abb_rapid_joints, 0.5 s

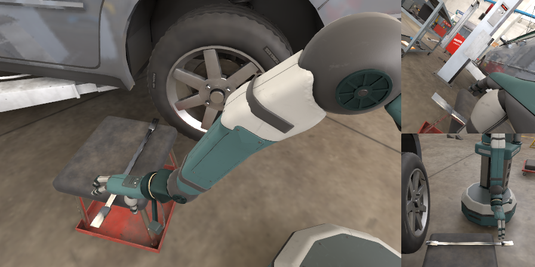R joints -31 70 84 -37 3, 661 384 494, 36 26 -90, 79 43 44, 96, tips 15 -12 123, 21 106 124, 4 106 125. Torso joints 371. Camera 304 430 1038, 50 -51 -70, -69 -72 2
MoveAbsJ [-31.2,70.3,83.9,-37.2,3.3], vmax, fine, tool0;
g_MoveTo 96.0;
Set_thumb [15.0,-12.1,123.1];
Set_index [21.2,105.7,124.2];
Set_middle [4.0,106.3,125.3];
Set_torso [371.4];

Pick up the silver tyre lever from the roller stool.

MoveAbsJ [-31.7,74.8,79.0,-37.5,3.7], vmax, fine, tool0;
Set_thumb [15.0,-12.0,123.1];
Set_index [21.2,105.6,124.3];
